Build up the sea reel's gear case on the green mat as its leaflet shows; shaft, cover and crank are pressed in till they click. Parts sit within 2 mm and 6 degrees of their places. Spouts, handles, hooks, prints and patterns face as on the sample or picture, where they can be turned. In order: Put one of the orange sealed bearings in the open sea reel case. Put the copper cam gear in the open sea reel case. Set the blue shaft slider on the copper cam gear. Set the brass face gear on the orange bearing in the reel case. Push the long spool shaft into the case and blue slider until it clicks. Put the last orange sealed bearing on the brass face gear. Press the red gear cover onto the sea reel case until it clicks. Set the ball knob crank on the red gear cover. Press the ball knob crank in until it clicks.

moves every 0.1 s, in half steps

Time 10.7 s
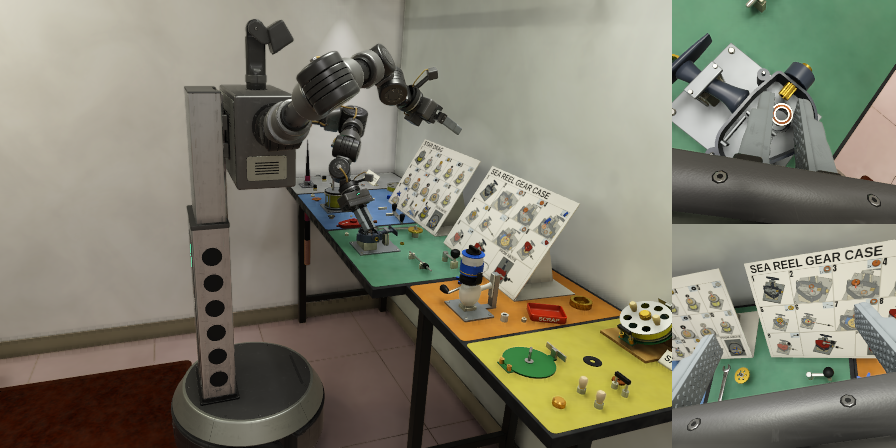C520 R577553601573550546548509413110e497520512 L532642636546576455431499428017e515570725

L495500495
hold
L496500499
hold
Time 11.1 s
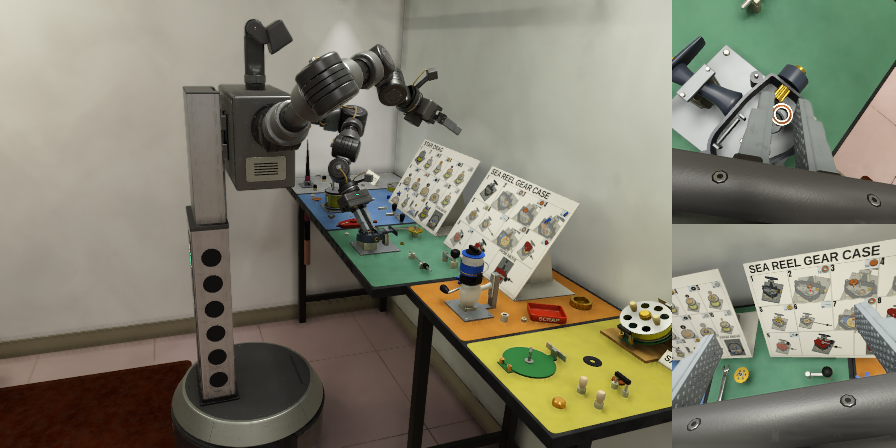C520 R577553599573550546548510413110e497520512 L532642634547576455431500428017e515570725

hold
hold
L498504514
L498506514
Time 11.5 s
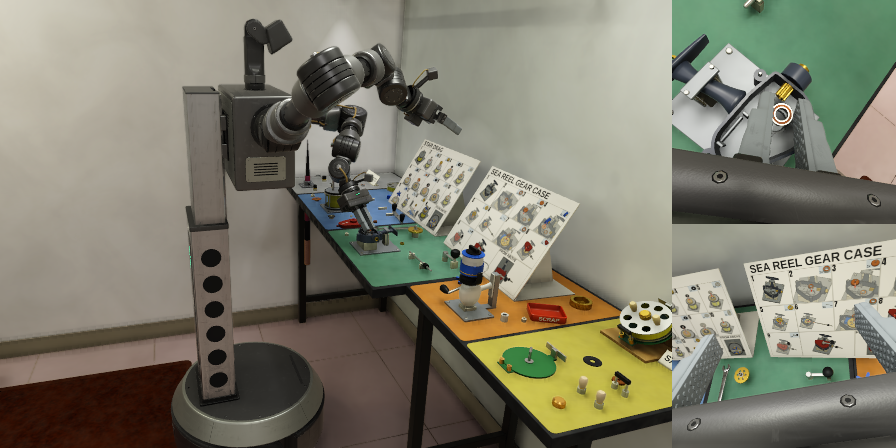C520 R577553600573550546548509413110e498517514 L532642635547576455431499428017e515570727

L499506512
L497506510
L497504505499500502500
hold
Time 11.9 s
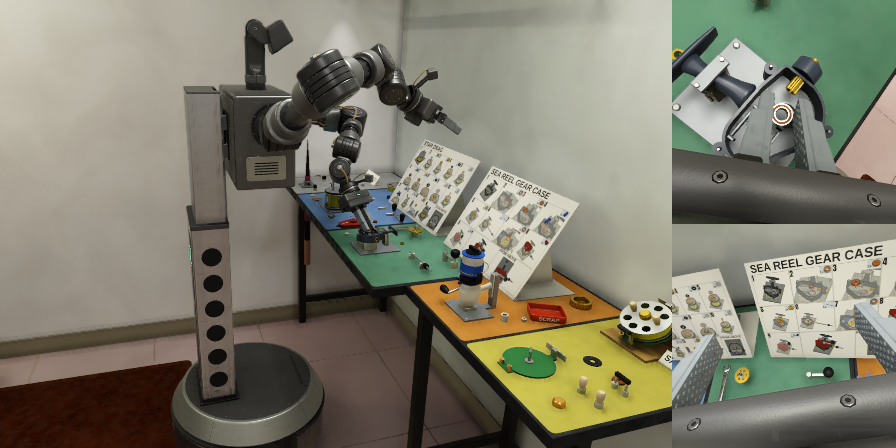C520 R577553600573550546548509413110e497519513 L532643637546576454431499428017e514571728

hold
hold
hold
hold
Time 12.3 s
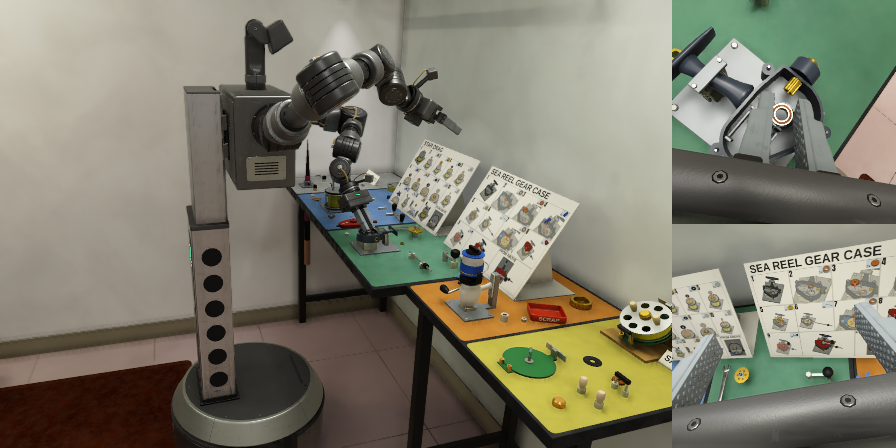C520 R577553600573550546548509413110e497520512 L532643637546576454431499428017e515571728

hold
L498500506
hold
L499502510
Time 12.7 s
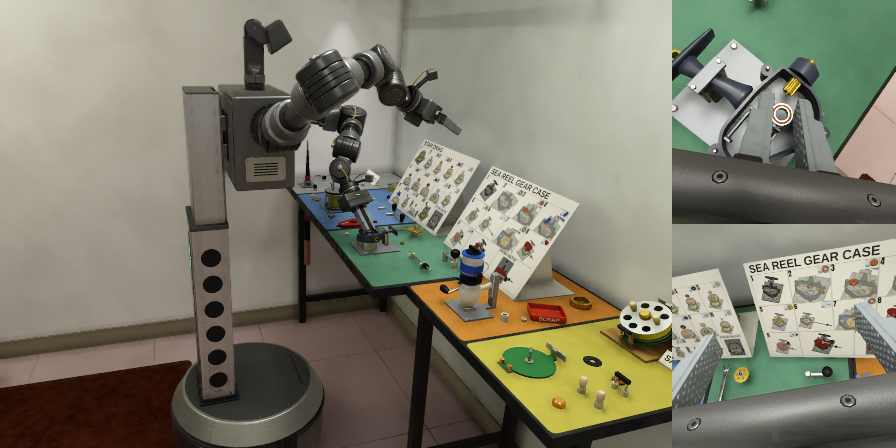C520 R577553599573550546548510413110e497519513 L532643637546576455431499428017e514571729

hold
hold
hold
L496500499
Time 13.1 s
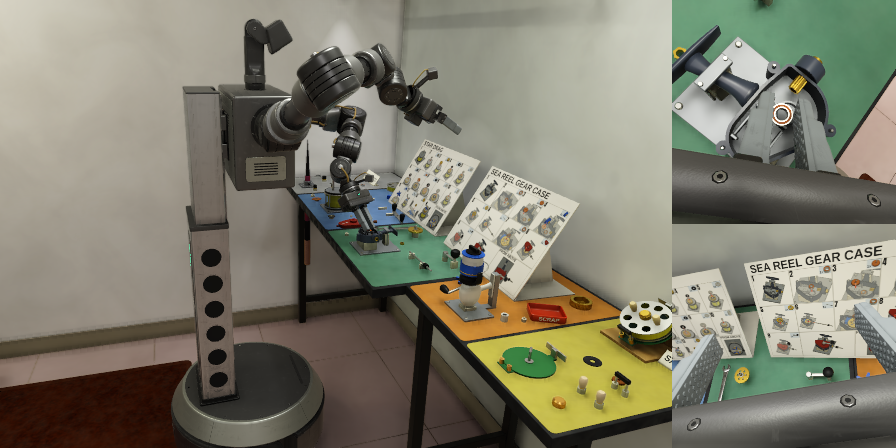C520 R577553600573550546548509413110e498518514 L532643638546576454431498428017e514571730

L495502495
L496506491502502499500
L496510493
L496514493
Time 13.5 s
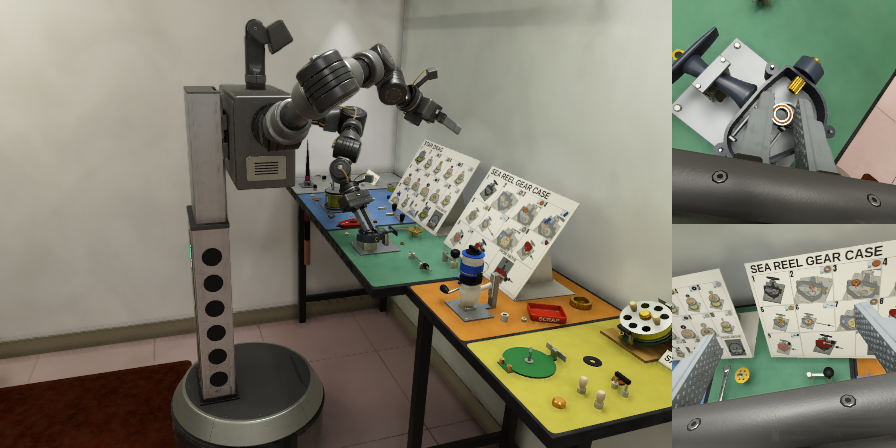C520 R577553601573550546548509413110e497520513 L532644638546576455430500428017e514571728

L495518495500500500500
L493520496
L492520498
R496500499 L494500498
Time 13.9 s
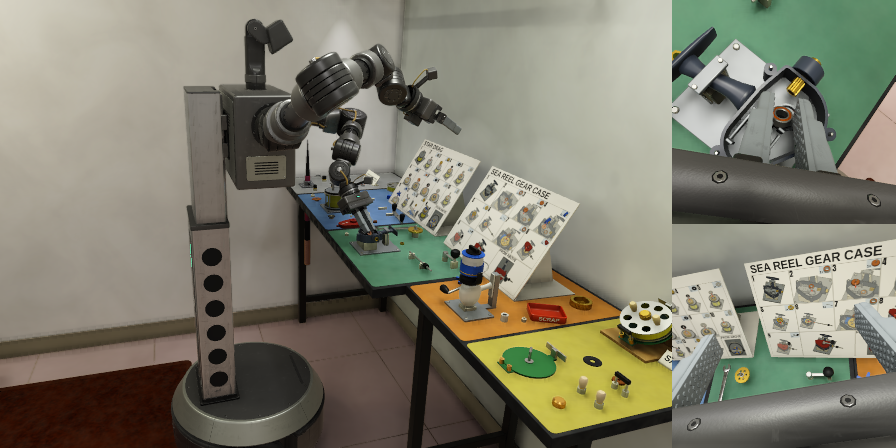C520 R577553600573550546548509413110e497521512 L532645637548575455431501428017e514572727

R498502499
hold
hold
hold
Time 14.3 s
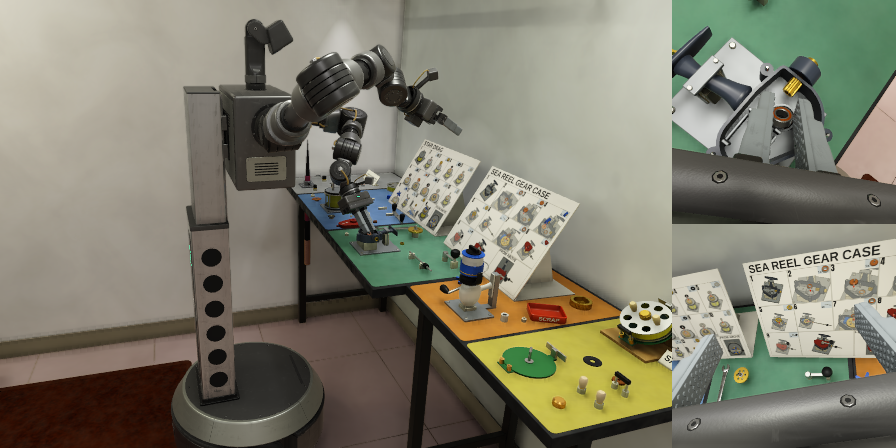C520 R577553599573550546548510413110e497520512 L532645636546577455430500428017e514572728

hold
L496496507
L498492508
L498492508
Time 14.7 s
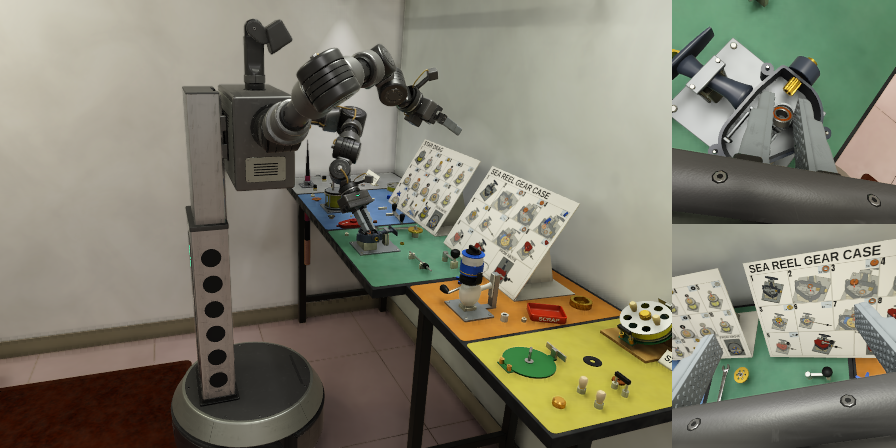C520 R577553599573550546548509413110e498518514 L532644637546576455430499428017e514571729

L497494503
hold
hold
hold
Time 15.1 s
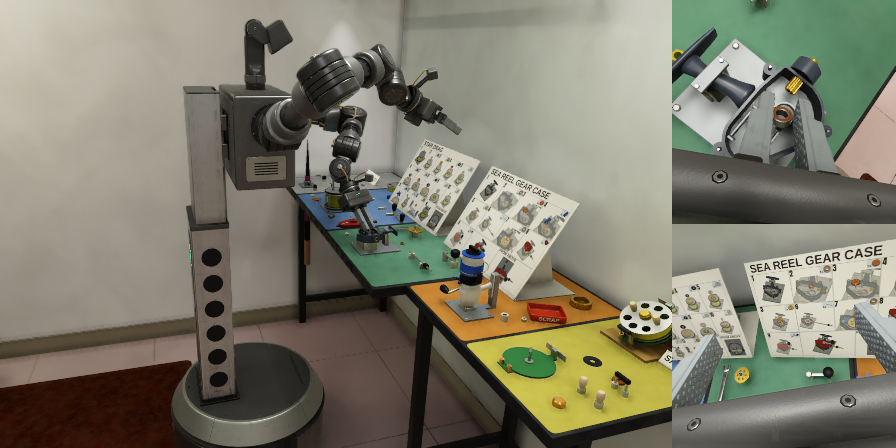C520 R577553600573550546548509413110e497519513 L532643637546576454430499428017e514571729

hold
hold
L497500497
L497500497
